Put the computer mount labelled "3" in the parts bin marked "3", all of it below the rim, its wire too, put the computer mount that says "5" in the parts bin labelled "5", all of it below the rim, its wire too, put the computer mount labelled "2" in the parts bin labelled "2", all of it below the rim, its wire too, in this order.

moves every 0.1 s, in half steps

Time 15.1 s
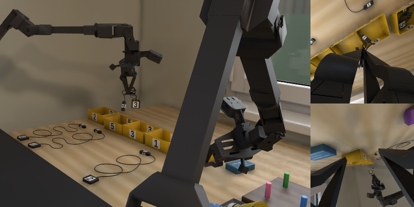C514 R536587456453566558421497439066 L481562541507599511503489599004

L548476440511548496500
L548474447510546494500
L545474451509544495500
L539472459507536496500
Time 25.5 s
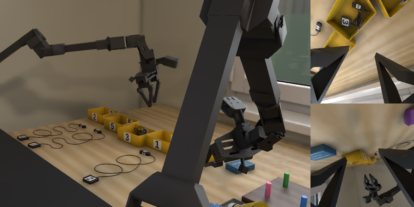C514 R536588456453566558421497439066 L501568533527596499523495597048

L499446494497472490500
L495456491495464496495
L492462491495458496500
L492464491494454497494
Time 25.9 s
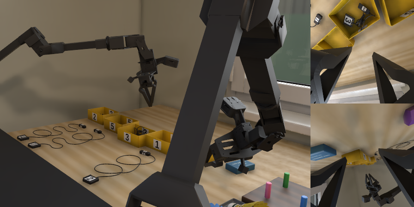C514 R536588456453566558421497439066 L500569532524597502502498600037

L491466492494452497500
L492464493494450497494
L490462494494452497500
L490464494494452497494
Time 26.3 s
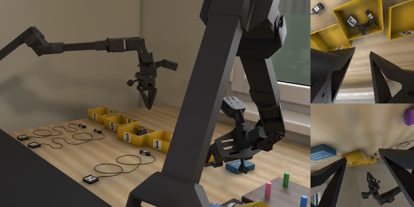C514 R536588456453566558421497439066 L498571532520598504474502597025

L490464494494452497500
L491464492495450499494
L491466492493450500500
L492470491493452500494
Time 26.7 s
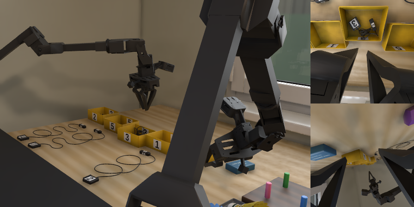C514 R536588456453566558421497439066 L495573532515599505451503587019

L495474496492452498500
L497480502493452500496
L496484505493450500500
L495490507493450500500
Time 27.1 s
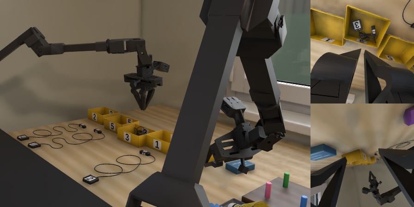C514 R536588456453566558421497439066 L493573531511599504427505568008

L496492509491450501500
L496498509492452502492
L495512507493460504500
L496522505495472503500
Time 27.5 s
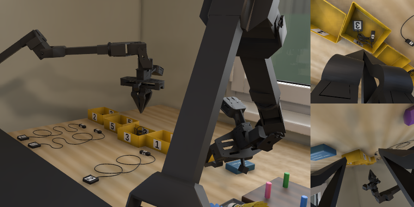C514 R536588456453566558421497439066 L492576531506600502412504548000

L498530501497484502500
L500538500
L502528503
L504512502500496500500
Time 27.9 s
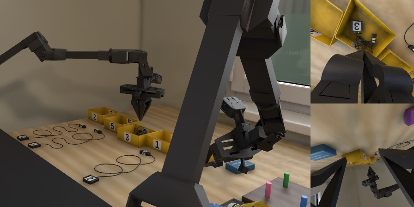C514 R536588456453566558421497439066 L491583531504600501410503544000

hold
L505488504501498497500
hold
hold
L508484509501498490500
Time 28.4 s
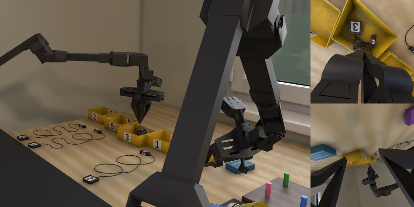C514 R536588456453566558421497439066 L491585531502600501410502543000

L505492513501498486500
L503498510
L504490502500498484500
L504482491
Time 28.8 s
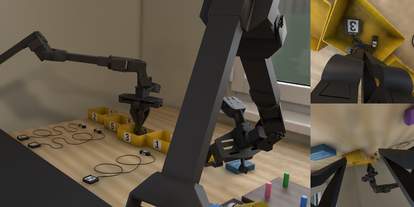C514 R536588456453566558421497439066 L490591532504600501410503543000

L501482478
L503480473
L505478469
L508472474
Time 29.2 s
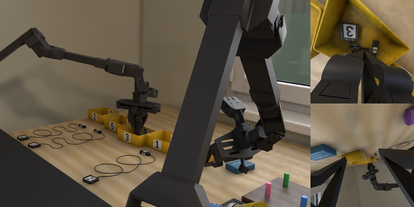C514 R536588456453566558421497439066 L488595529505600501409505542000

hold
hold
hold
L512442493
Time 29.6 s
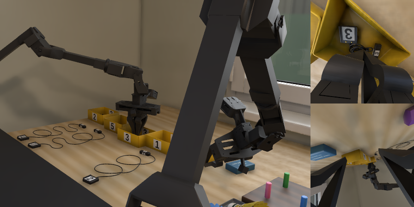C514 R536588456453566558421497439066 L488596528506600501409505542000

L515422494
L515394494
L520368498502502487521
L526350508503510482500
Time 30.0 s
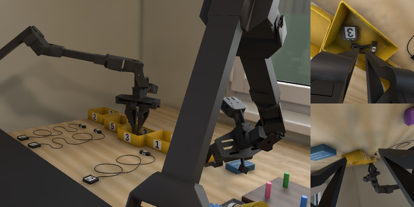C514 R536588456453566558421497439066 L488589528504600501409504542021

L529344518505520476532
L532346523507530473500
L532350528508532470511
L529364527507528473500
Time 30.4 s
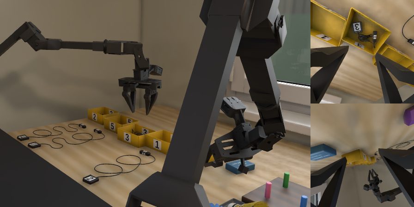C514 R536588456453566558421497439066 L491574530512599502418509557056

L525380520507522475500
L519404512
L516422507503508485500
hold
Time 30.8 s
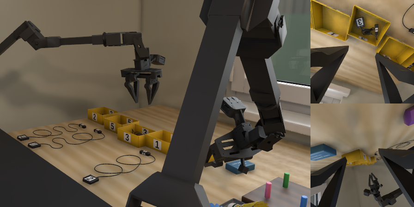C514 R536588456453566558421497439066 L493566531517599502423512563056

hold
L493456520501502490500
L478462538
L456466567501504495500
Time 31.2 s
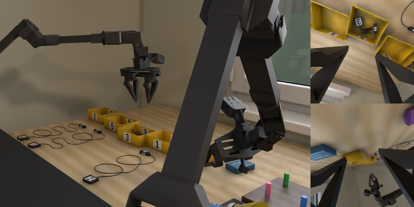C514 R536588456453566558421497439066 L492567533517599502424512564056

L437468594501506495503
L420474613501506497500
L409478622501506497500
L405482624502506499500
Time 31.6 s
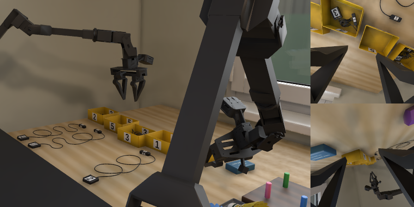C514 R536588456453566558421497439066 L479569550514599500427510568059

L404484622503508498500
L406482617503508498500
L407480614503508498500
L407478611502508499500
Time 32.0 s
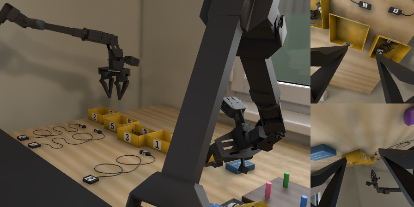C514 R536588456453566558421497439066 L464572568510599500431507572059

L413484606504508500500
L428502590503506498500
L446522570505504497500
L469532543
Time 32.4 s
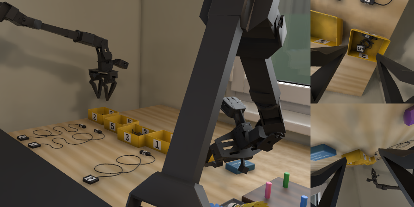C514 R536587456453566558421497439066 L452577581508600499433506574059

L488534523504502495500
L499524510
hold
hold
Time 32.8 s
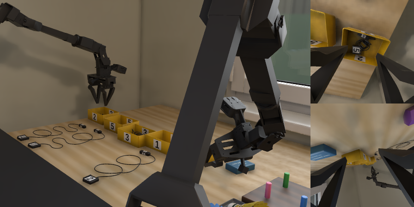C514 R536587456453566558421497439066 L451582583509600500433506574059

hold
L504508500502500499500
L505524497501500502500
L505542497502500503500
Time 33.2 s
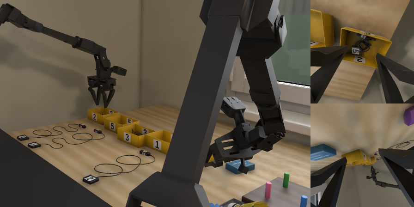C514 R536587456453566558421497439066 L451584583508600500433505574059

L508552498503500505500
L507554496503502505500
L507550496503502505500
L505540497
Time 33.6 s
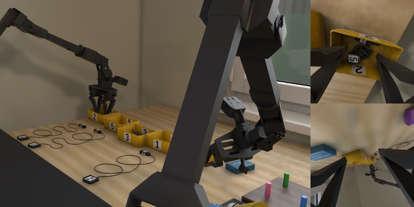C514 R536587456453566558421497439066 L451594582504600501433502575059

L505530497503500501500
L506516499
hold
hold
